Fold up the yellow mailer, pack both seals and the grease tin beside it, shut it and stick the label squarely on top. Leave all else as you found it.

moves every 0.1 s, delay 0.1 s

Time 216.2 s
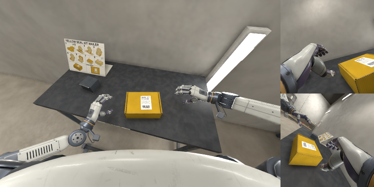C553 R563624335442577527430436532074t515502624i521591626m504591625r488592622l472593608e640561256 L455627324549556567500577436072t515497624i521410625m504410626r487408621l473408608e366588237 E500554

hold
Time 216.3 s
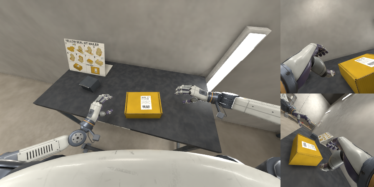C553 R563624335442577527430436532074t515502624i521591626m504591625r488592622l472593608e640561256 L455627324549556567500577436072t515497624i521410625m504410626r487408621l473408608e367588237 E500554

done
